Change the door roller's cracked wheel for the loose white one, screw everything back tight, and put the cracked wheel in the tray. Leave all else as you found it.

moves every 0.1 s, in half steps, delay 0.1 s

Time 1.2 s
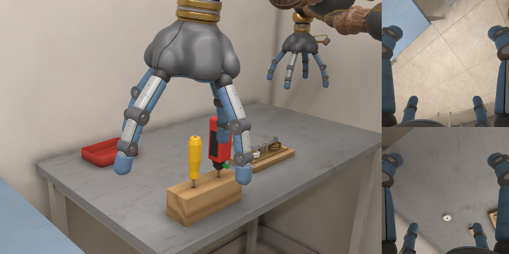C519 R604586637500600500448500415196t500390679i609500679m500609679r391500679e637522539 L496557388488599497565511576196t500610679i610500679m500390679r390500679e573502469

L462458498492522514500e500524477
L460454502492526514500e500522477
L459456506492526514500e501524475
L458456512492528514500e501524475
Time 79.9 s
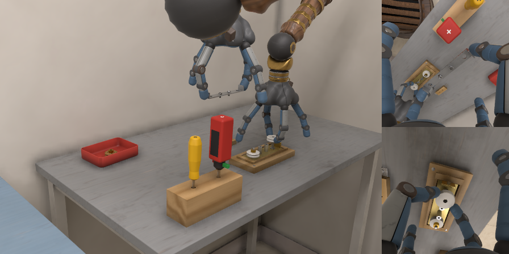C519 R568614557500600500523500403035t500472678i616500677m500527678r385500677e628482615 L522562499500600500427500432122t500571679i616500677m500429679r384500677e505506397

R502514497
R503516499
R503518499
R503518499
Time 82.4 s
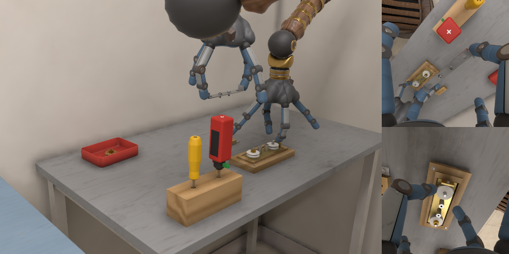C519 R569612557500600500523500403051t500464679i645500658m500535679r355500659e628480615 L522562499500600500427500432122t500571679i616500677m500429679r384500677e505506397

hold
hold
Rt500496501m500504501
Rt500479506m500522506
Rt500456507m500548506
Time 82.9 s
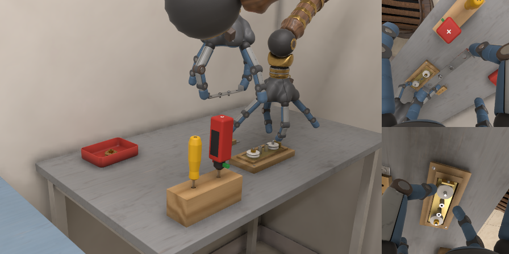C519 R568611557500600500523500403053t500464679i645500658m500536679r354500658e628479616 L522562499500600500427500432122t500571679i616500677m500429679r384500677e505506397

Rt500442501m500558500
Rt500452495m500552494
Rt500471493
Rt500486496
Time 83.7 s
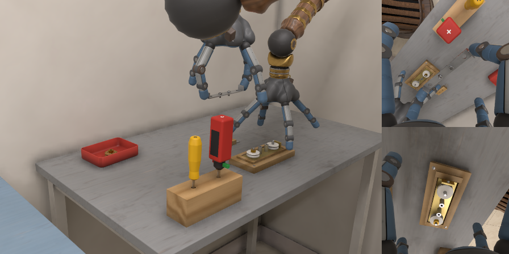C519 R568611557500600500523500403196t500389679i645500658m500610679r354500658e628479616 L522562499500600500427500432122t500571679i616500677m500429679r384500677e505506397

R483486497t500514500m500489500
R473484495500502500500t500511500m500489500e479498504
R464490495t500507499m500490499
R459496495500502500500t500505500m500490499
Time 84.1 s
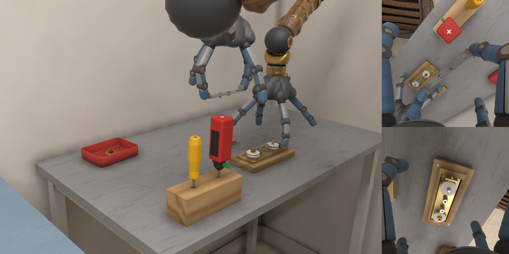C519 R565609557500600500522500403178t500402679i645500658m500599680r354500658e625478616 L522562499500600500427500432122t500571679i616500677m500429679r384500677e505506397

R458498496500502500500t500505500m500489500
R460500497t500506500m500488500
R459500495502502501500t500507500m500488500
R452502495502504501500t500507500m500489500
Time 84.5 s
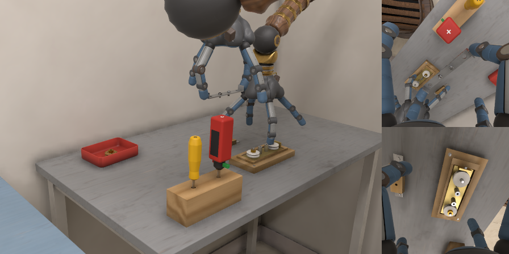C519 R555609556500600500521500402157t500410679i645500658m500586679r354500658e617480616 L522562499500600500427500432122t500571679i616500677m500429679r384500677e505506397

R441504493t500508500m500488500
R430506494500504500500t500508500m500488500
R419506492500506500500t500508500m500488500
R414504492t500508500m500488500
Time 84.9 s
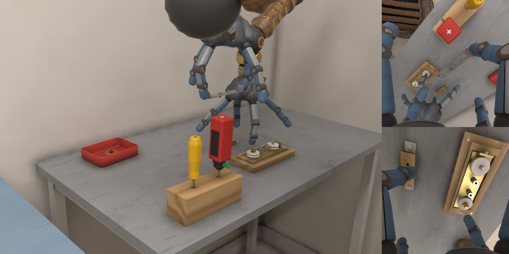C519 R542610556501600500518500402132t500420679i645500658m500571679r354500658e606484616 L523562499500600500427500432122t500571679i616500677m500429679r384500677e505506397

R413504491501504503500t500508500m500488500
R412506492501506503500t500509500m500488500
R413506493t500512500m500488500
R413506493499504502500t500512500m500488498
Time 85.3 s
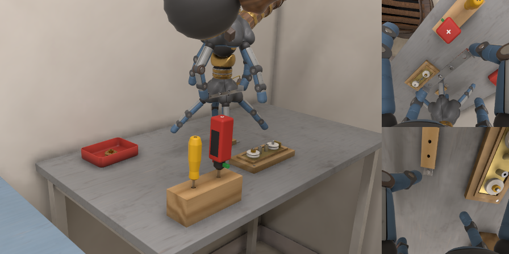C519 R523612554500600500514500401107t500430679i645500658m500557679r354500658e590488613 L522562499500600500427500432122t500571679i616500677m500429679r384500677e505506397

R413506493501506503500t500512500m500488493
R413506491502506501500t500512500m500489490
R413504491502504501500t500512499m500489486
R413504491501504503500t500512494m500488491
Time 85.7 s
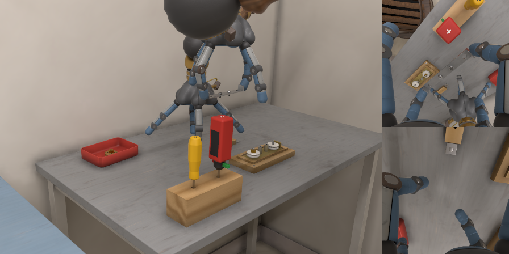C519 R503614553501600500510500401075t500446679i645500658m500541672r354500658e576493608 L522562499500600500427500432122t500571679i616500677m500429679r384500677e505506397

R414506492501504503500t500512490m500488495
R413506493501506503500t500510489m500489499
R413504493t500512490m500494499e434514459
R414504492499504502500t500510494m500495500e431512455
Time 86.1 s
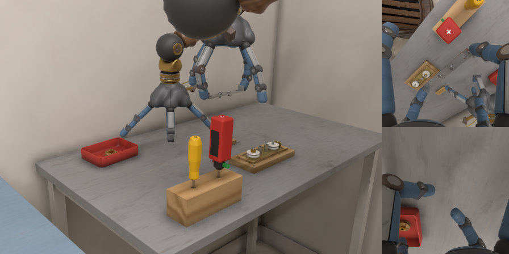C519 R483616552501600500507500400045t500462669i645500658m500527663r354500658e562497600 L522562499500600500427500432122t500571679i616500677m500429679r384500677e505506397

R412504492501506503500t500507497m500497500
R416506493502506501500t500505499
R423504492502504501500t500504500
R434502494501504503500t500504500
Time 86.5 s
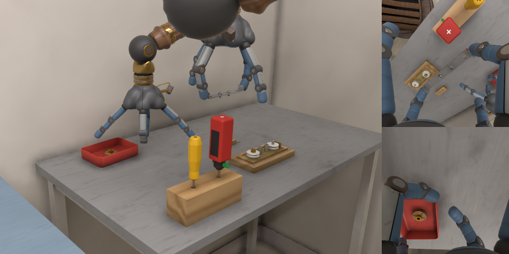C519 R464617551501600500503500400030t500473663i645500658m500522663r354500657e548500590 L522562499500600500427500432122t500571679i616500677m500429679r384500677e505506397

R447502495t500501499m500499499e459508460
R456502495501502503500t500502498i498500502m500495497r503500502
R458502496501502503500t500502500i501500500m500499500r499500500
R458506496t500501500i500500501m500499499r499500500
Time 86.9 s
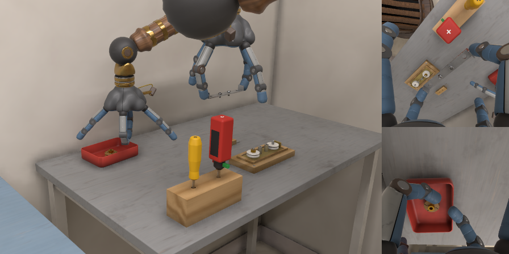C519 R451619550501600499501499400025t500476662i645500658m500520662r355500658e539501582 L522562499500600500427500432122t500571679i616500677m500429679r384500677e505506397

R457508494502502501500t500503499i496500503m500497498r503500503
R464512495502504501500t500501501i500500499m500502501r501500500
R471514494t500501501i502500498r499500499
R483514497
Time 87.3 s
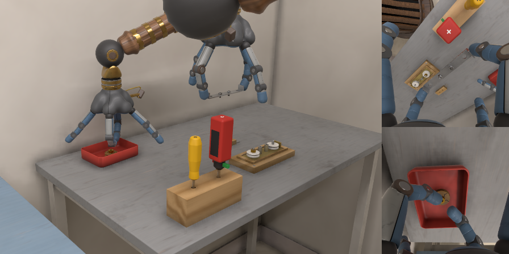C519 R442621549501600500499500400020t500479662i643500660m500518661r359500662e533504573 L522562499500600500427500432122t500571679i616500677m500429679r384500677e505506397

hold
Rr496500496
hold
hold
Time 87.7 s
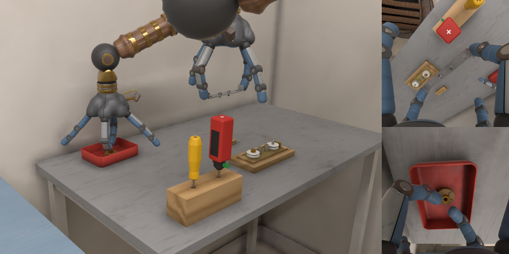C519 R439623549500600500498500400023t500479663i646500657m500521663r356500660e531506570 L522562499500600500427500432122t500571679i616500677m500429679r384500677e505506397

Rr496500496
Rr497500497
R501494498
hold
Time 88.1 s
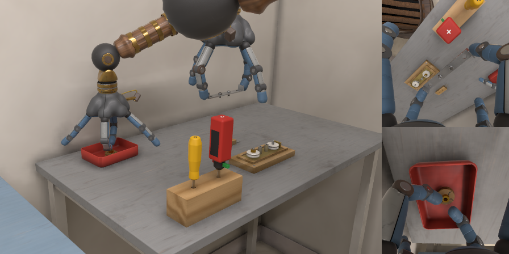C519 R439623549500600500498500400023t500479663i646500657m500521663r358500661e531506570 L522562499500600500427500432122t500571679i616500677m500429679r384500677e505506397

Rr497500497
hold
hold
R505506499r497500497
R505514499
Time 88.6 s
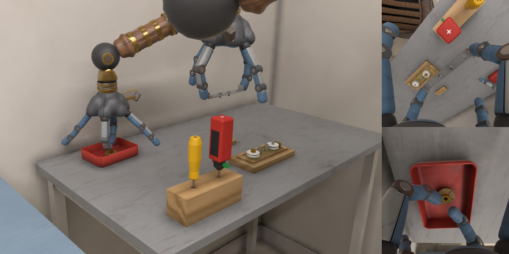C519 R439623549500600500498500400023t500479663i646500657m500521663r359500662e531506570 L522562499500600500427500432122t500571679i616500677m500429679r384500677e505506397

R505518499r497500497e492512482
R504516498r497500497e491510481
R504508498r497500497
Rr497500497
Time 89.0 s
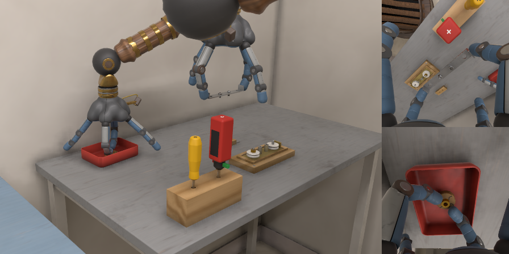C519 R440627549500600500498500400023t500479663i646500657m500521663r361500664e531507569 L522562499500600500427500432122t500571679i616500677m500429679r384500677e505506397

hold
Rr495500496
Rt500503500m500497500r491500492
Rt500505500m500495500
Rt500505500m500495500
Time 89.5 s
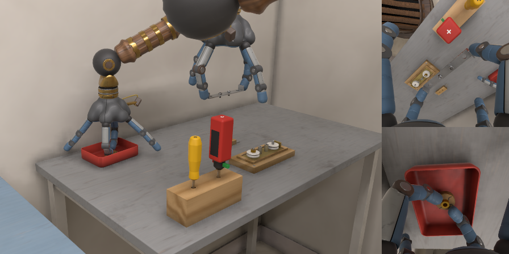C519 R440627549500600500498500400022t500480663i646500657m500521663r360500663e531508569 L522562499500600500427500432122t500571679i616500677m500429679r384500677e505506397

R502498497t500505500m500495500
Rt500505500m500495500
Rt500500499m500499499
Rt500501498i498500502m500496497r496500497
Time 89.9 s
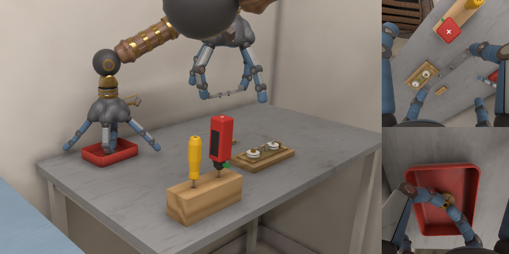C519 R440627549500600500498500400010t500486663i646500657m500516664r359500662e531508569 L522562499500600500427500432122t500571679i616500677m500429679r384500677e505506397

Rt500503497i493500506m500494495r501500501
Ri492500506r506500505
Ri492500506m500496497r508500507
Ri492500506
